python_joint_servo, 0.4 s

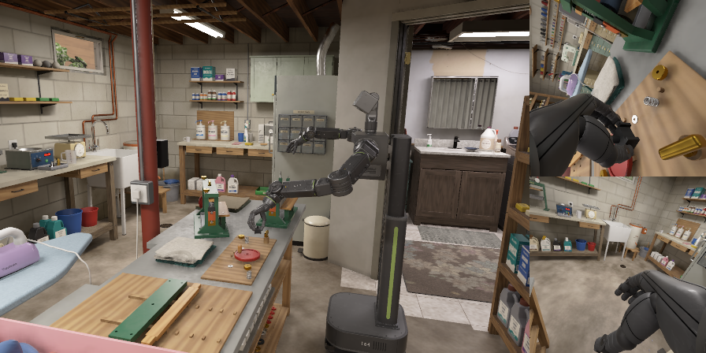R joints 114 82 -112 90 -107 47 -114, 575 -503 312, 36 30 -88, 74 -67 7, 64, tips 13 1 104, 18 77 106, 3 78 106, -10 78 102, -23 77 91. L joints 37 66 -50 87 28 -63 40, 531 521 95, -12 40 -91, -95 -30 -1, 24, tips 13 -20 104, 17 -56 106, 3 -57 105, -11 -53 102, -23 -53 92. Torso joints 770. Base. Camera 112 2060 667, 24 -95 -20, -97 -25 2
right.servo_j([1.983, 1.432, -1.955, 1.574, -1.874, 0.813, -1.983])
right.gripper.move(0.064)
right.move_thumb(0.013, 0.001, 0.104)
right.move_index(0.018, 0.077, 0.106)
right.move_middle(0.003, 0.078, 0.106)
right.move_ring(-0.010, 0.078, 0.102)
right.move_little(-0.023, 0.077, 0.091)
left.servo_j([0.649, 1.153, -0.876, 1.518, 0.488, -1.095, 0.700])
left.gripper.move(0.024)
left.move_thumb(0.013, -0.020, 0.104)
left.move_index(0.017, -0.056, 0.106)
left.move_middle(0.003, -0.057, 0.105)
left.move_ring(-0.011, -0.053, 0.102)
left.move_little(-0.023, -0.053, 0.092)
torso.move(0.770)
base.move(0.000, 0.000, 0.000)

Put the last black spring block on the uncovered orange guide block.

right.servo_j([1.984, 1.431, -1.955, 1.573, -1.873, 0.813, -1.984])
right.move_thumb(0.012, 0.001, 0.104)
right.move_little(-0.023, 0.080, 0.090)
left.servo_j([0.729, 1.243, -0.856, 1.863, 0.585, -1.169, 0.656])
left.gripper.move(0.009)
left.move_thumb(0.013, -0.038, 0.099)
left.move_index(0.018, -0.045, 0.103)
left.move_middle(0.004, -0.053, 0.104)
left.move_ring(-0.010, -0.049, 0.101)
base.move(0.000, 0.000, -0.001)
